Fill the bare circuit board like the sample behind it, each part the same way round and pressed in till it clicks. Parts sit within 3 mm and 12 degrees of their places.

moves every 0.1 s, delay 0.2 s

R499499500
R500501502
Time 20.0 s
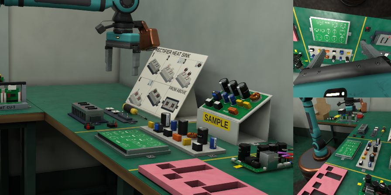C510 R481552649500600500426500567110

R502504505501501499500
R506510510503503497500
R511518516505505495496
R516527522506507494500
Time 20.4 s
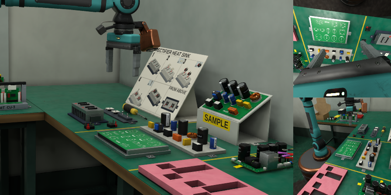C510 R482553650500600500426500568110

R521534527507508493489
R524539531508509491500
R526543534508510490485
R526545536509510489500
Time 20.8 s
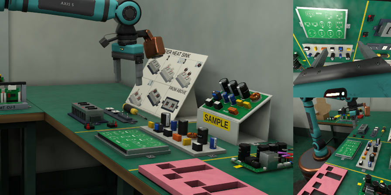C510 R488563657508599507432500574095

R527546537509510489482
R527546536508510489500
R526544535507510489482
R523539532506509489500
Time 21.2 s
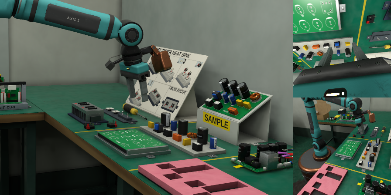C510 R498579670521597515441500581062

R520534528506508490492
R515526521505506492500
R511519515504504494500
R506511509
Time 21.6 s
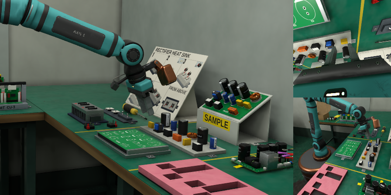C510 R506593680534592519451500587036

R502504505501501498500
hold
hold
hold
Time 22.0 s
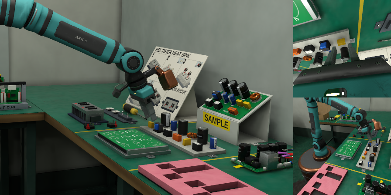C510 R509597684538590520453500588036

hold
hold
R499498499
R499497499
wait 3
R499505500
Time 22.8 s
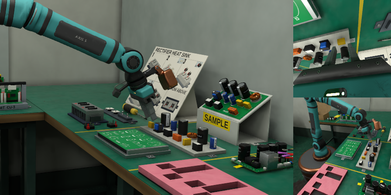C510 R509596684538590520453500588036

R500511501
R500516501
R499515501
R499511500
R499506500
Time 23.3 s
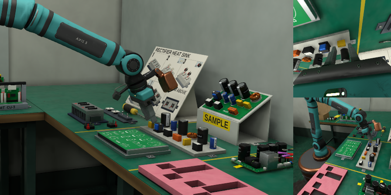C510 R509600684538590520453500588036

hold
R499500500
R498499500500500500464
hold
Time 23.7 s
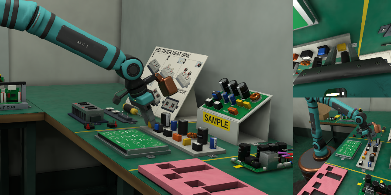C510 R509603684538590520453500588036

hold
hold
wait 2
R499491499
R499483497
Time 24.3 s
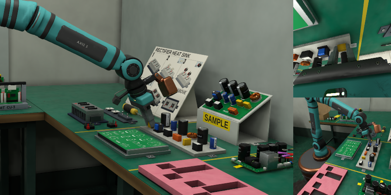C510 R509603684538590520453500588025

R497472489
R495466480
R492467466
R490472454
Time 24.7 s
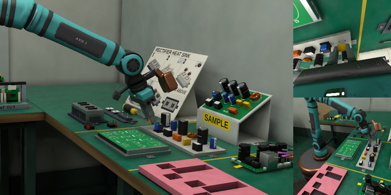C510 R509597682538590520453500588025

R488483442
R486491434
R485498429
R484501427
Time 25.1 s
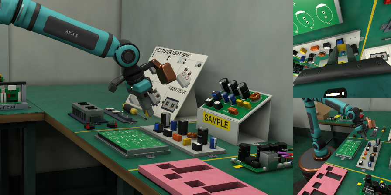C510 R505589666538590521453500588025

R484506427
R485511430
R487516437
R488518446
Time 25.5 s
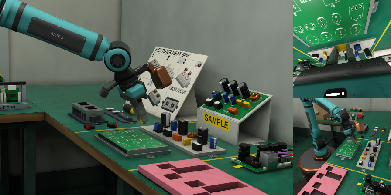C510 R500590641538590521453499588025

R491516459
R493512471
R496507484
hold
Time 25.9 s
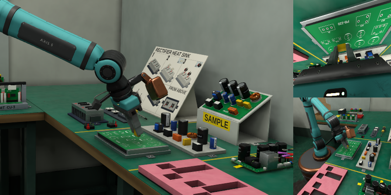C510 R497596623538590521453499588025

hold
hold
R499501500
R499503500
R499504500
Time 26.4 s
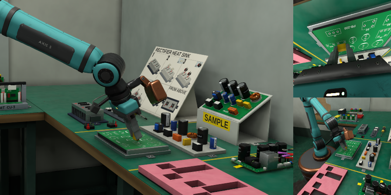C510 R496597621538590520453500588025

R499505500
R499507500
R499510500
R500512501
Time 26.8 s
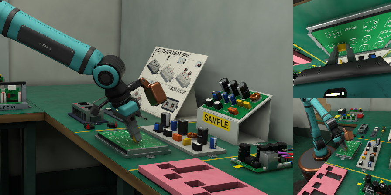C510 R496599621538590520453500588025

R500515501
R501516501
hold
hold
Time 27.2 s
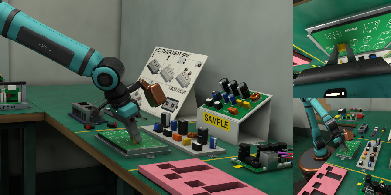C510 R497600621539590520453500588025

R499508500
R498502500
R498500500
R498500500500500501510
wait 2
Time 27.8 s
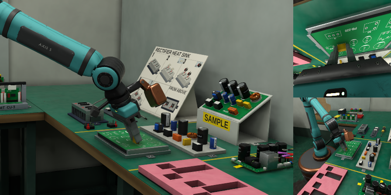C510 R497600621538590520453500588025

hold
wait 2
R499494500
R499490500
R499484500
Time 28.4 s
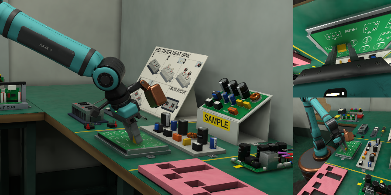C510 R496600621538590520453500588035

R499481500
R504482501
R512485503
R527491507
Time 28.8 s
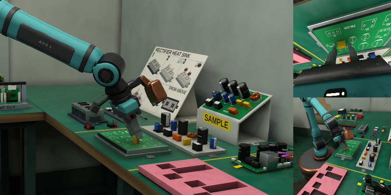C510 R496596621538590520453500588035

R543496511
R558501515
R566504517500500499494
R567507518
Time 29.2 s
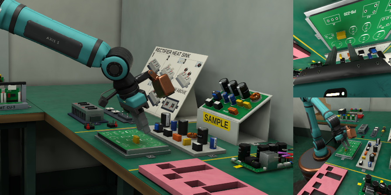C510 R504593623537590520453500588035

R563507516500500499486
R550506514
R536504510
R519502505
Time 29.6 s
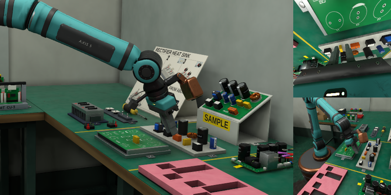C510 R527595628538591520453500588021

R508500502
R501498500501500499500
R499498500
hold
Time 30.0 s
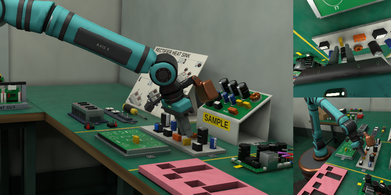C510 R537597631538590520453500588021

R499499500
R499500500
R499505500
R499510500
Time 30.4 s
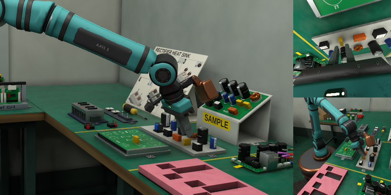C510 R537597631538590521453500588021

R499514500
R499514500
R499510500
R499505500
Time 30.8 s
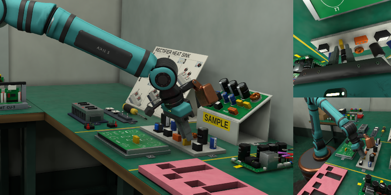C510 R537601631538590521453500588021

R499501500
hold
R499499500500500499479
hold
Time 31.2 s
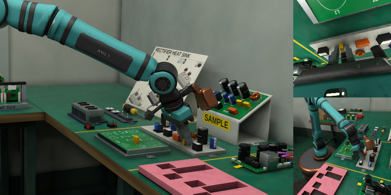C510 R537603631538590521453500588021

hold
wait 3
R498494500
R497489499500502500500
R492481496500508500500
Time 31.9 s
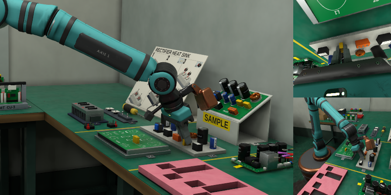C510 R537603631539590521453500588010

R486477493500516500500
R477478488499527500500
R469482484499536500500
R465489481499542500500
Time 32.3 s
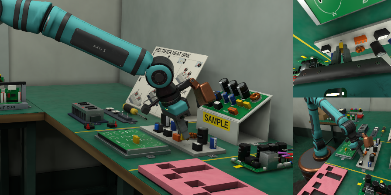C510 R535598630541590516464500593010

R463494480500544500500
R463498480500545500500
R462499480499546500500
R461500479499547500500
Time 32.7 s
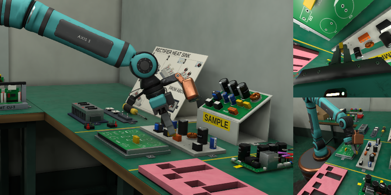C510 R523594623543590495512499599010

R460502479499548501500
R461504479499547501500
R466506481499542501500
R472507485499534501500
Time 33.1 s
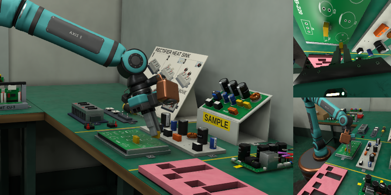C510 R510595616534590473563499578010

R481506490500522501500
R489504495500512501500
R495502498
hold
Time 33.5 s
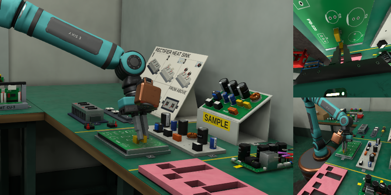C510 R501597611522590462587500549010

hold
hold
R499500500
R499502500
R499504500
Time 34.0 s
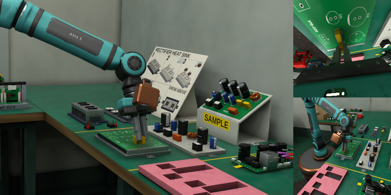C510 R501598611520590462588500547010

R499505500
R499507500
R499509499
R499512498
